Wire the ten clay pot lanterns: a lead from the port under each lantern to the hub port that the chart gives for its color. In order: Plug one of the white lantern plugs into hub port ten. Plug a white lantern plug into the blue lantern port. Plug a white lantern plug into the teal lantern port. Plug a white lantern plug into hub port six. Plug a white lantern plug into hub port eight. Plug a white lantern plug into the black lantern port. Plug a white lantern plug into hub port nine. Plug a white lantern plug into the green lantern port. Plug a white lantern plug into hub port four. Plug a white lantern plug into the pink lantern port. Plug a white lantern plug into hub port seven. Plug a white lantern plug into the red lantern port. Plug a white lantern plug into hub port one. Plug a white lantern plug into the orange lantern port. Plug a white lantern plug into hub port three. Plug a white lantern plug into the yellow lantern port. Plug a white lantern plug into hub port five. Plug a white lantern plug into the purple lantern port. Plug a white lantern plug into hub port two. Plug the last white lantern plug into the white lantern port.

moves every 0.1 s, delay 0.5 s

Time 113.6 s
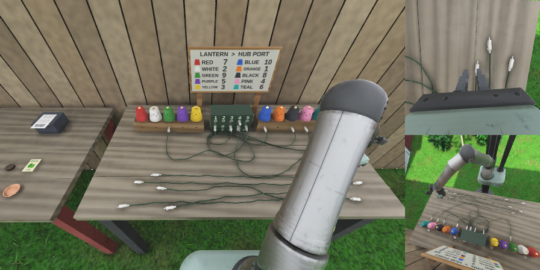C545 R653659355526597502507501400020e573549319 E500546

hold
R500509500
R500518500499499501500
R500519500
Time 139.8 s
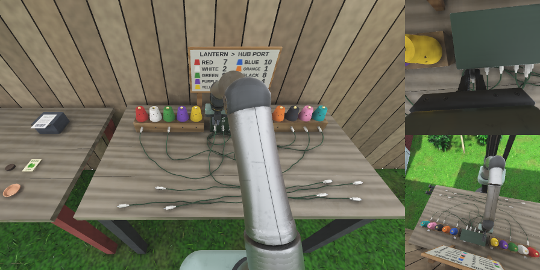C545 R520652423500598522600500500012e526554330 E500546

R499500499
hold
hold
R500500499500500500510
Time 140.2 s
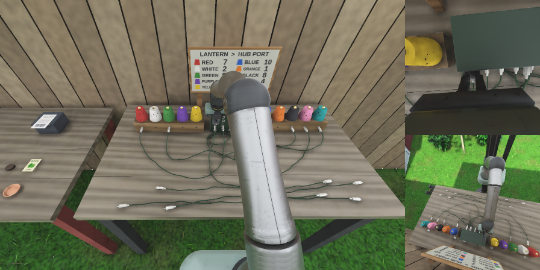C545 R520652423500598522600500500012e526553330 E500546

hold
hold
R500500500
R500495497
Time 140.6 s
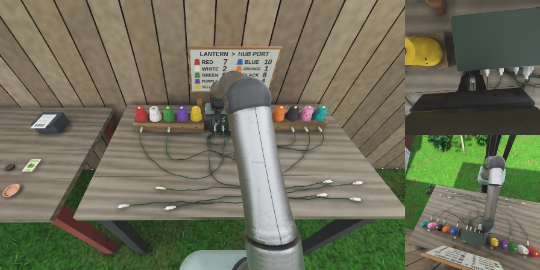C545 R520652422500597524600500500013e526553329 E500546

R501485492
R510478486500503500500
R525480479500508500500
R537486474500512500500
R544491473500513500500
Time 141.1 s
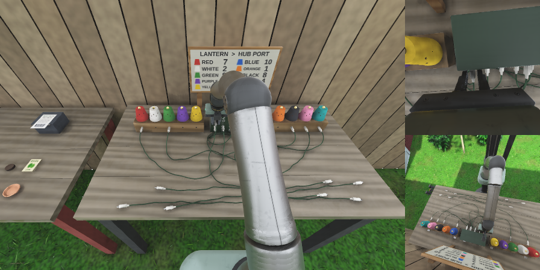C545 R520652422500597524600500500022e526552328 E500546

R546496473500514500500
R546499473500514500500
R546500473500514500500
R546502473500514500500
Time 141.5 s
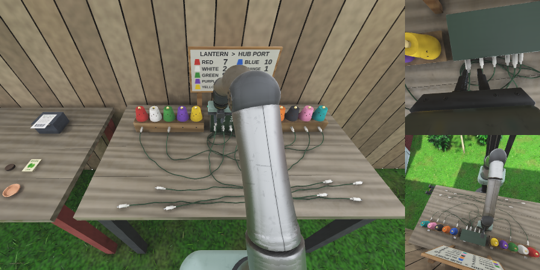C545 R528644415502597524600500492022e529543320 E500546

R546503473499515500500
R546503473499514500500
R547504473500514499500
R546504473500514499500
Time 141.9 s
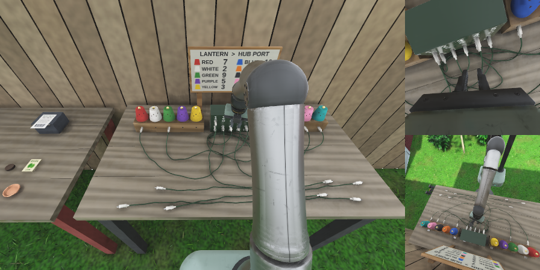C545 R550642401507597524595501469022e535536312 E500546

R545505473500514500500
R547504473500514500500
R546504472500514500500
R546505472500515499500
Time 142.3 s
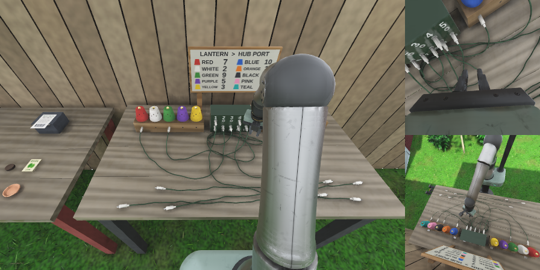C545 R571644389512597521586501449022e540533308 E500546

R546505473500515499500
R546506473500514500500
R546506473500514500500
R546507473500515499500e514506506
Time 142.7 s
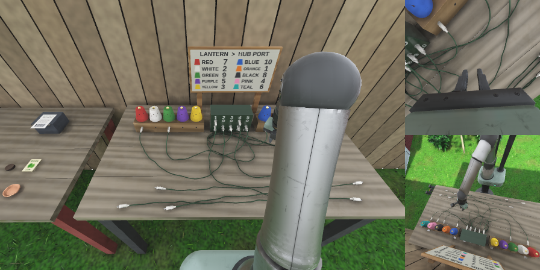C545 R588645378516597519575501433022e546531306 E500546

R545510474500515499500e515508508
R544513474500515500500e520510509
R543516474500515500500
R540519476500515499500
